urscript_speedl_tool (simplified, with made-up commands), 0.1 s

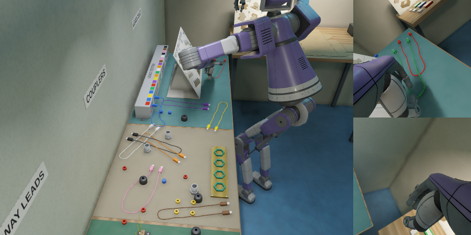R 407 633 2005, 0 100 0, -48 0 88, 22, tips 15 28 124, 24 65 126, 6 66 125, -10 40 66. L 201 937 1638, 0 100 0, -19 0 -98, 8, tips 17 -30 106, 18 -62 108, 6 -44 74, -10 -40 66. Base. Camera 966, 0 60 80, 100 1 0

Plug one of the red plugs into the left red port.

right: speedl(in_tool([0.000, 0.000, 0.000, 0.00, 0.00, 0.00]), a=5)
right: rq_move(196)
right: set_thumb([0.000, 0.000, 0.000])
right: set_index([0.000, 0.000, 0.000])
right: set_middle([0.000, 0.000, 0.000])
right: set_ring([0.000, 0.000, 0.000])
left: speedl(in_tool([-0.012, -0.008, 0.077, 0.00, 0.00, 0.00]), a=5)
left: rq_move(237)
left: set_thumb([0.000, 0.000, 0.000])
left: set_index([0.000, 0.000, 0.000])
left: set_middle([0.000, 0.000, 0.000])
left: set_ring([0.000, 0.000, 0.000])
set_base([0.000, 0.000, 0.00])
